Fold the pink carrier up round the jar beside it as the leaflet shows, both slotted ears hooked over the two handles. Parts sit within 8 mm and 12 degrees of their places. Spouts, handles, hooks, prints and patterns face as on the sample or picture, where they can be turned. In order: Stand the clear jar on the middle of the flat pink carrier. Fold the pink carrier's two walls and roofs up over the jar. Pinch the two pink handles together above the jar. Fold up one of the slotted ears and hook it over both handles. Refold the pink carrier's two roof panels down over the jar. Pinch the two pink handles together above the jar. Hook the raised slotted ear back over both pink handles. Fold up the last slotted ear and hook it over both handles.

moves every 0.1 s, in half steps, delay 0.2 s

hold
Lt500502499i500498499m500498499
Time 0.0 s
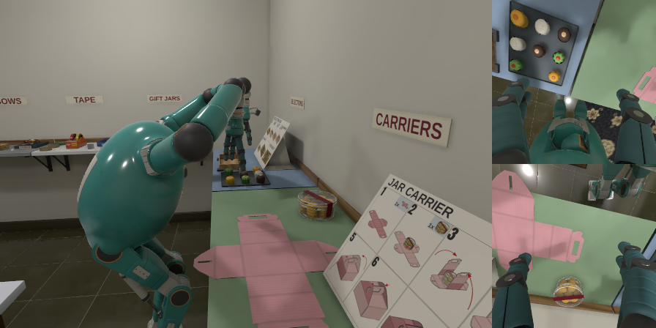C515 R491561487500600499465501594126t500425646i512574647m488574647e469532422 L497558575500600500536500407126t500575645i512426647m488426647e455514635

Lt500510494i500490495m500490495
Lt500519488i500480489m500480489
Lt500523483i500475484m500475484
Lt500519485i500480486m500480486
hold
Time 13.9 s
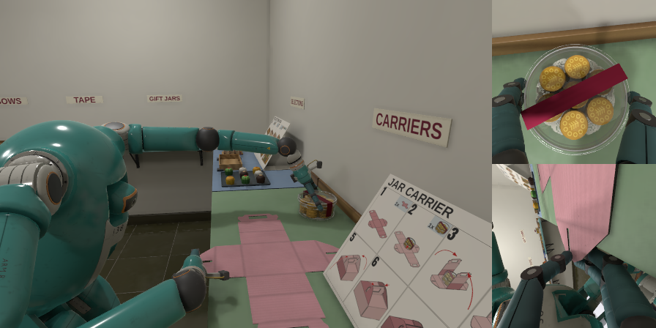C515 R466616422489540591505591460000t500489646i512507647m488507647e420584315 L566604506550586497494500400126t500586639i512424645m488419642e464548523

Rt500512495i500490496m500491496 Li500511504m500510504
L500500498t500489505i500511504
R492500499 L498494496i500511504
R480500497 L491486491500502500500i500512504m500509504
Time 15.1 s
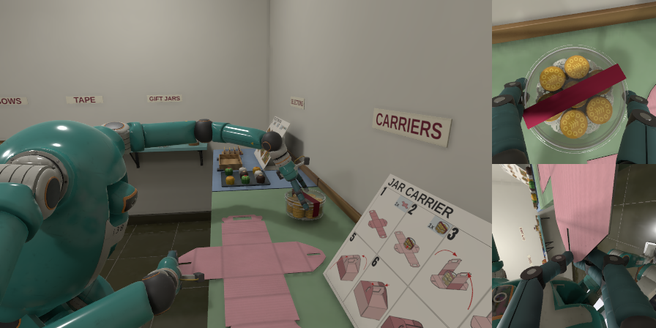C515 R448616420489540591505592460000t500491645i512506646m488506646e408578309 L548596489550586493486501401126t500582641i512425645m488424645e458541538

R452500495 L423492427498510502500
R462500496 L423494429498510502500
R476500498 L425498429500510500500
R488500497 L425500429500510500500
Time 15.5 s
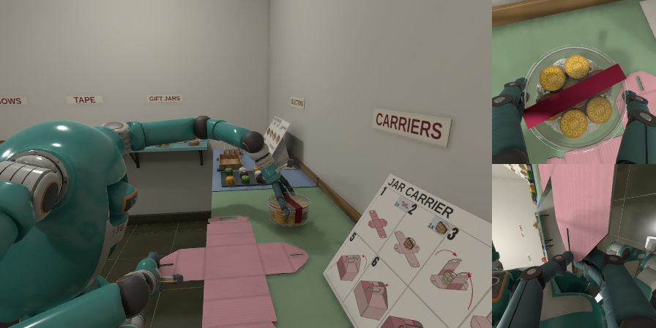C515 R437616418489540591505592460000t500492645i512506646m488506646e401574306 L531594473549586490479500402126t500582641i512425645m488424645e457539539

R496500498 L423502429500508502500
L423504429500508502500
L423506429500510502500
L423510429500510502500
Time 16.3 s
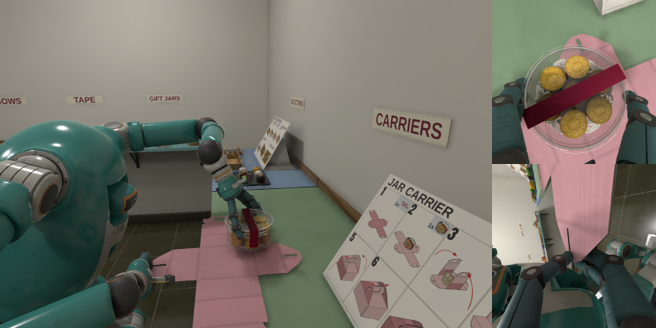C515 R435616418489540591505592460000t500492645i512506646m488506646e400573306 L498597442548586484467501406126t500582641i512425645m488424645e463541524

L449510451500506502500
L464508466500504500500
L481504485
L494500496500502500500
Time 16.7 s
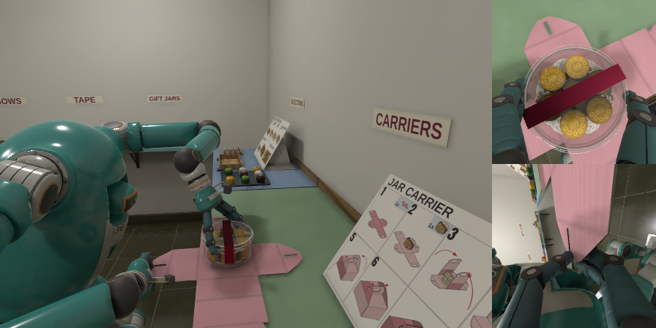C515 R435616418489540591505592460000t500492645i512506646m488506646e400573306 L485600430546587481462500408126t500582641i512425645m488424645e466542514

hold
Lm500507503
L500498500
hold
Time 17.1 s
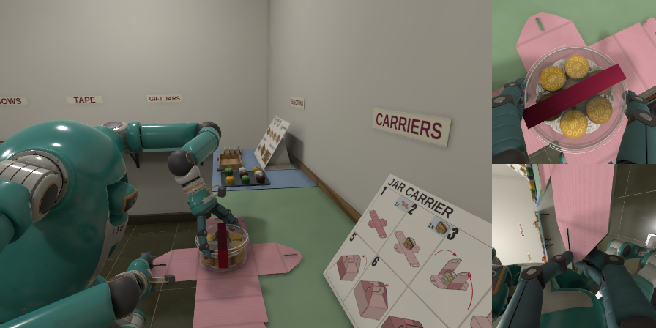C515 R435616418489540591505592460000t500492645i512506646m488506646e400573306 L484600429546587481461501408126t500582641i512425645m488424645e466542514

hold
L504500500
L510502497
L510508497500498500500
Rt500508496i500492496m500493497 L508512499t500493503i500509503m500506502
Rt500503499i500497499m500498499 L504510500t500498501i500503501m500502501
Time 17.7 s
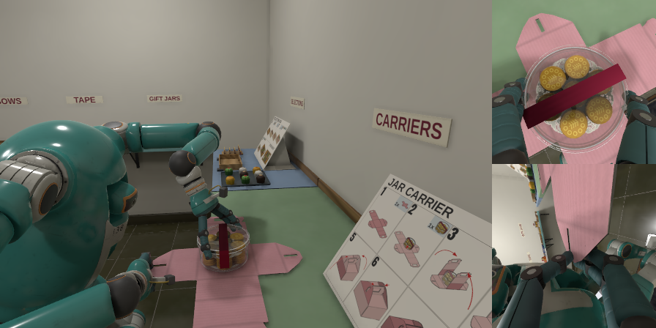C515 R435616418489540591505592460000t500492645i512506646m488506646e400573306 L485600429546587481461501408126t500582641i512425645m488423645e466543513

R500500498t500499500i500501500m500501500 L502504500t500501500i500499500m500499500
R501500492t500498500i500502500m500502500 L500494500t500502499i500497500m500497499
R503500482t500497500i500503500m500503500 L498486502498498500500t500503498i500496499m500496498
R506500466t500496500i500504500m500504500 L493476510494498502500t500503497i500496498m500495497
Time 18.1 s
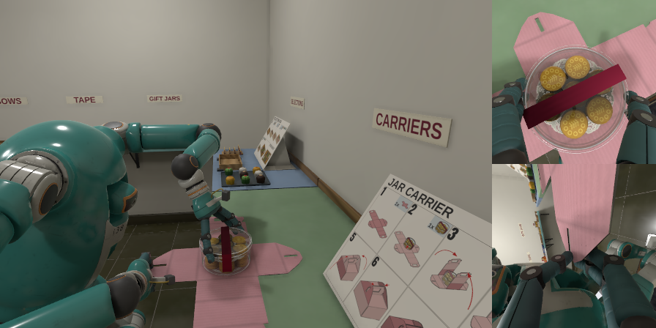C515 R435616418489540591505592460000t500490645i512507647m488507647e399573305 L486602428546587481462501408126t500584640i512424645m488422644e466543513

R511500449502500502500t500488500i500513500m500512500 L485468523487498509500t500491505i500507501m500504502
R514498439t500481500i500520500m500520500 L471468544473498516500t500485507i500515502m500512504
R518498435t500475500i500526500m500526500 L458474565461496523500t500488506i500512502m500512504
R522498436502498500500t500473500i500528500m500529500 L449478581452496527500t500491503i500510501m500509502
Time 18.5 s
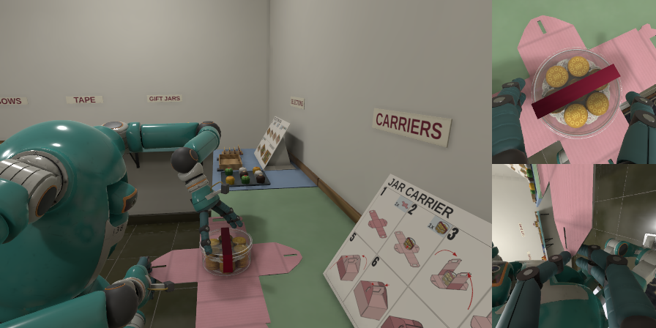C515 R437616409489539591504592461015t500483646i512515647m488514646e393569304 L484596432543587475463492407126t500582641i512424645m488421643e463543524

R526498438t500481500 L444484588448496529500i500513500m500512500e401526667
R528496438504500500500m500512500 L442492590446496530500t500496500i500513500m500512500e374518659
R530494440 L441494586446496530500t500494500i500512500m500512500
R531496446 L445498578452496527500t500489500i500505500m500511500
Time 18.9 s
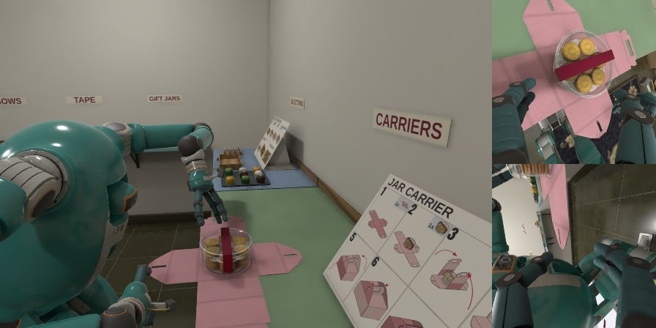C515 R442615395488538592505592462071t500455646i512543647m488543647e389567304 L472592449528579446472453416115t500570646i512441647m488436647e443548558

R531496454502500500500 L455500571458496525500t500489500i500503500m500505500
R529496460 L460504563461496523500t500490500m500505500e384492558
R528496464 L466506556465496518500t500491500e398508539
R528496468 L467510552467496518500t500501500i500504500m500504500e410514528
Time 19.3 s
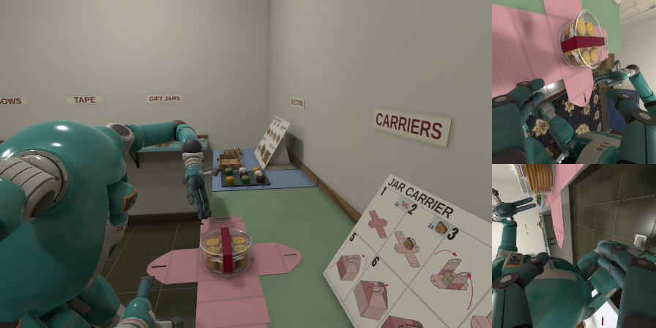C515 R448614384488536593505593464075t500453646i512545647m488545647e390567304 L460592465516560422487423438094t500559646i512448646m488447646e414546577

R530496468502498502500 L469516550469496516500t500500499i500501500m500501500e421514519
R536494464 L471532546473498514500t500499500m500501500
R540492461502500500500 L473550540477500514500t500493500i500503500m500504500
R532494470 L482564527485500509500t500496500i500499500m500499500
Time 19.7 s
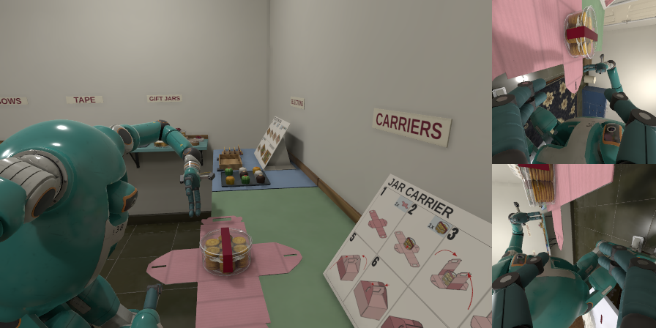C515 R455613376487535593504594465075t500453646i512546647m488545647e395568304 L453594476513542410499410457089t500556645i512450646m488450646e397550582

R523496480 L491572515m500499500
R511498489 L498560506
R504500496 L500542502
L498522500
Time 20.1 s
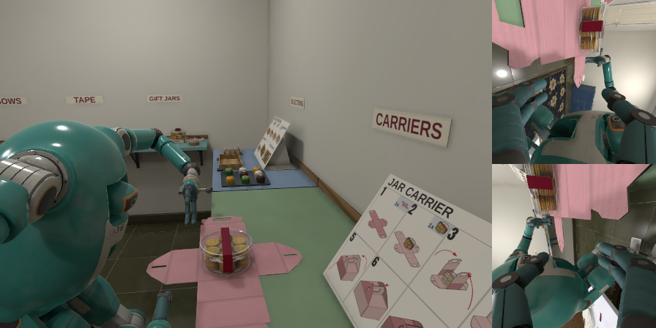C515 R461612370488534593505594466075t500453646i512546647m488545647e398568304 L450607481511534407504406466084t500551645i512450646m488450647e392561582

hold
hold
L500500500
hold
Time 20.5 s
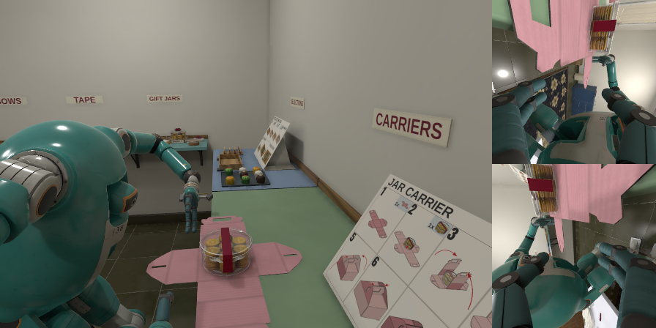C515 R461612370488534593504594466075t500453646i512546647m488545647e398568304 L450611481511534407504406466085t500552645i512450646m488450646e392563582

hold
R528498492502498500500 L524502492500498500500
R553496487502496500500 L545506485500494500500
R558494494 L550502491
R544486505 L538490498
R523460513 L520460495
